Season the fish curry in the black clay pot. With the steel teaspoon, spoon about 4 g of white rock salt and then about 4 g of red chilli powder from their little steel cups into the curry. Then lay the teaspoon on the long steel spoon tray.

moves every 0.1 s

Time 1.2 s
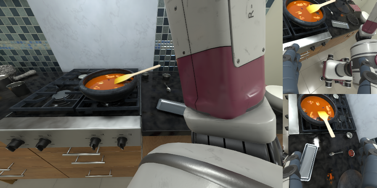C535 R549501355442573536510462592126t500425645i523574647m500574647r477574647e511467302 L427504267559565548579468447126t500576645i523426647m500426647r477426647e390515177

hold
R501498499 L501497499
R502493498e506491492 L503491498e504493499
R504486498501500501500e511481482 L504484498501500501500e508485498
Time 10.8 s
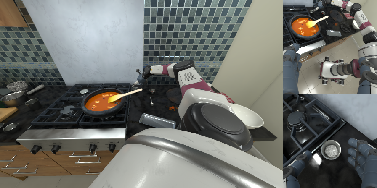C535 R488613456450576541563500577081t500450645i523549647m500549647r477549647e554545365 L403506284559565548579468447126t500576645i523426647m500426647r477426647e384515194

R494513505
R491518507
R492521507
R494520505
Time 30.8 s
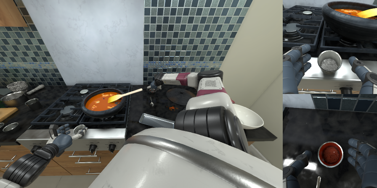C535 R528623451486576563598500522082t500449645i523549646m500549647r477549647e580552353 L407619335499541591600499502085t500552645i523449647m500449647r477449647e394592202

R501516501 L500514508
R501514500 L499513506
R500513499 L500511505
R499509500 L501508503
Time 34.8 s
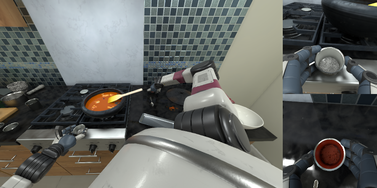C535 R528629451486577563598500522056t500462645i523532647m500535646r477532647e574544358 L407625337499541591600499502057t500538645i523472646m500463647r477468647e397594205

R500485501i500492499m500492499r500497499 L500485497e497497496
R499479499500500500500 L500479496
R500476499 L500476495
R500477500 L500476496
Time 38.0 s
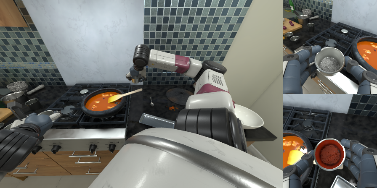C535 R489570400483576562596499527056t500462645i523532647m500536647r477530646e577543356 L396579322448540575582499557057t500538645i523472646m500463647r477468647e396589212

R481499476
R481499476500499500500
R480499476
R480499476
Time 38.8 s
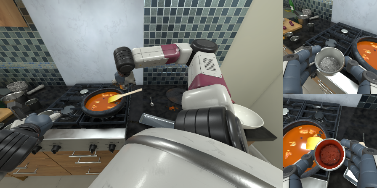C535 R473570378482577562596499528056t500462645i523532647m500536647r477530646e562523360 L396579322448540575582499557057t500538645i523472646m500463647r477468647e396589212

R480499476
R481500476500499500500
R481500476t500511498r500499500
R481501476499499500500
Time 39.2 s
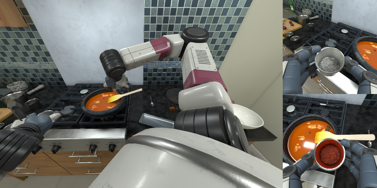C535 R466570369482576562596499529056t500462645i523532647m500536647r477530646e550514360 L396579322448540575582499557057t500538645i523472646m500463647r477468647e396589212

R481500476i500491498
R481501475
R477506469500499500500e461485496
R474512463500498500500
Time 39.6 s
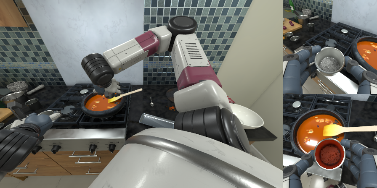C535 R457571358481576562595499530056t500462645i523532647m500536647r477530646e535506358 L396579322448540575582499557057t500538645i523472646m500463647r477468647e396589212

R476519463
R480525466
R486533470499499500500
R491539473499498500500
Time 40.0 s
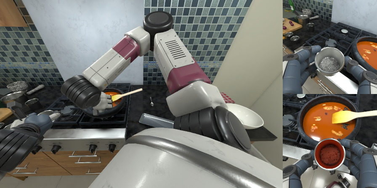C535 R448581343480576561595499531056t500462645i523532647m500536647r477530646e514503355 L396579322448540575582499557057t500538645i523472646m500463647r477468647e396589212

R495544476e460519497
R497546479e461525498
R498546484
R499543489500499500500
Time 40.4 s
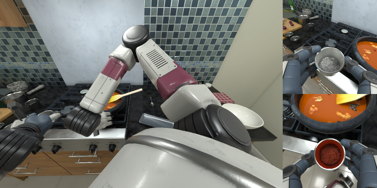C535 R446603334480577561595499532056t500462645i523532647m500536647r477530646e497513353 L396579322448540575582499557057t500538645i523472646m500463647r477468647e396589212

R499538498
R499532506
R500528512
R501526513
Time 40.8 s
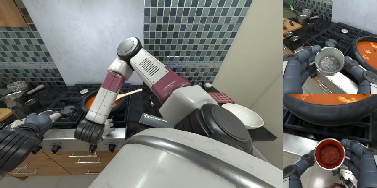C535 R446617336479576561594499533056t500462645i523532647m500536647r477530646e492522353 L396579322448540575582499557057t500538645i523472646m500463647r477468647e396589212

R501522508
R500517504
R500515501
R500513501
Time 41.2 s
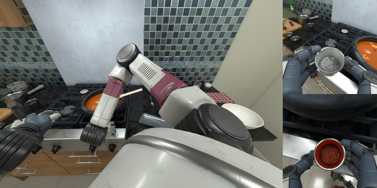C535 R446624338479577561594499533056t500462645i523532647m500536647r477530646e490528354 L396579322448540575582499557057t500538645i523472646m500463647r477468647e396589212

R500509501
R500506500
hold
hold
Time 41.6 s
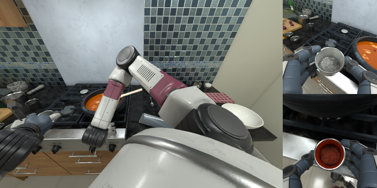C535 R446627338479576561594499533056t500462645i523532647m500536647r477530646e489530354 L396579322448540575582499557057t500538645i523472646m500463647r477468647e396589212

hold
hold
hold
Rt500509499i500493499
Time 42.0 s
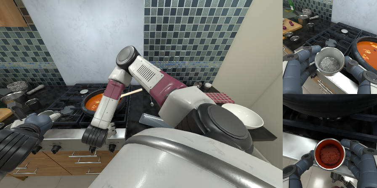C535 R446627338479577561594499533056t500462645i523532647m500536647r477530646e489530354 L396579322448540575582499557057t500538645i523472646m500463647r477468647e396589212

Rt500504500i500497500m500497500
Rt500499500i500501500m500501500r500501500
Rt500498500i500502500m500502500r500502500
Rt500497500i500503500m500503500r500504500
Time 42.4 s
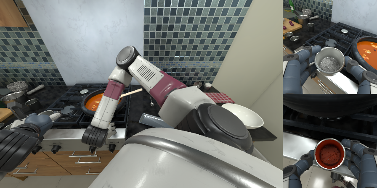C535 R446627338479577561594499533060t500460645i523534647m500537647r477531646e489530354 L396579322448540575582499557057t500538645i523472646m500463647r477468647e396589212

Rt500496500i500504500m500504500r500505500
Rt500490500i500512500m500510500r500517501
Ri500513500r500520501
Rt500494500r500521500
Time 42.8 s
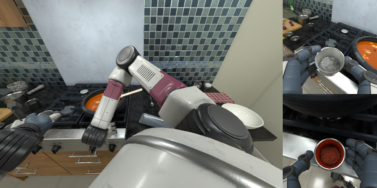C535 R446627338479577561594499533076t500452645i523546647m500546647r477545647e489530354 L396579322448540575582499557057t500538645i523472646m500463647r477468647e396589212

Ri500504499r500516499
R500501501
hold
Rr500501500
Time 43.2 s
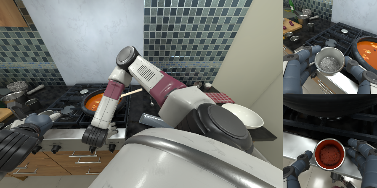C535 R446627338479577561594499533079t500451645i523548646m500547647r477557646e489530354 L396579322448540575582499557057t500538645i523472646m500463647r477468647e396589212

Rr500497501
Rr500493501
Rr500491501
Rr500491501
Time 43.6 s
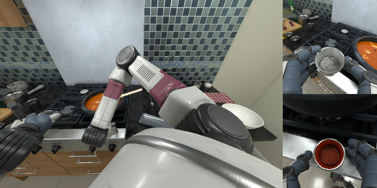C535 R446627338480577561594499533079t500451645i523548646m500547647r477552646e489530354 L396579322448540575582499557057t500538645i523472646m500463647r477468647e396589212

R500497499r500492500
R500493498r500493500
R500484497r500498500
R500475495r500501500
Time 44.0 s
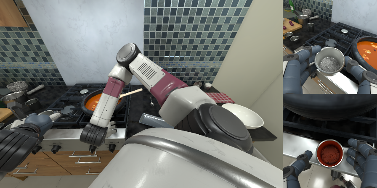C535 R446622337479577561594499533079t500451645i523548646m500547647r477546647e490527354 L396579322448540575582499557057t500538645i523472646m500463647r477468647e396589212

R500471494r500502500e509482501
R500471494
R499477496
R499485497
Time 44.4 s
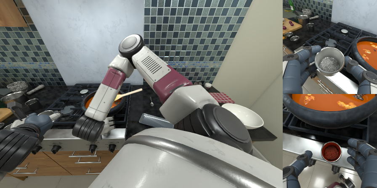C535 R446611335479577561594499533079t500451645i523548646m500547647r477547646e493520354 L396579322448540575582499557057t500538645i523472646m500463647r477468647e396589212

R500493498
hold
hold
hold
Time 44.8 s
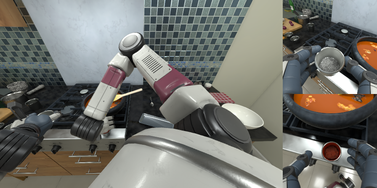C535 R446610335479577561594499533079t500451645i523548646m500547647r477547646e494519353 L396579322448540575582499557057t500538645i523472646m500463647r477468647e396589212

Rt500497501i500506501m500503501r500507501
Rt500490502i500520500m500511502r500524499
Rt500483502i500538493m500519501r500536494
Rt500480500i500538489m500521499r500543484
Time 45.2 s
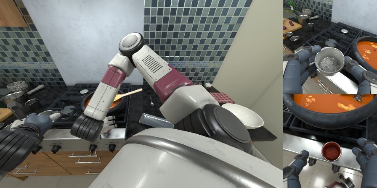C535 R446610335479577561594499533106t500439647i523575644m500562648r477576644e494519353 L396579322448540575582499557057t500538645i523472646m500463647r477468647e396589212

Rt500483498i500532486m500516498r500528487
Ri500520488r500517490
Rt500494498i500511491
Rr500506496
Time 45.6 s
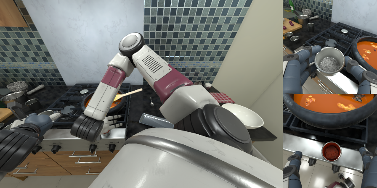C535 R446610335479577561594499533126t500426645i523601631m500574647r477600631e494519353 L396579322448540575582499557057t500538645i523472646m500463647r477468647e396589212

R500499501t500501499m500497500
R502495503498502501500t500511500m500489500
R506489507497504501500t500512500m500488500
R512478514494509501500t500511500m500489500
